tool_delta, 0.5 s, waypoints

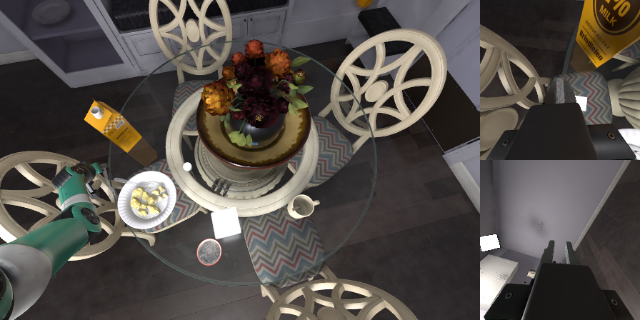R -250 720 -590, -92 0 -39, -10 96 25, 22. L -571 815 286, -24 86 46, 89 0 46, 14. Base. Head 42 69. Camera 861, 0 93 36, 100 0 0

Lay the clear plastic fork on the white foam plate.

R500500500500500500500 L452513432511507484496 B500500500
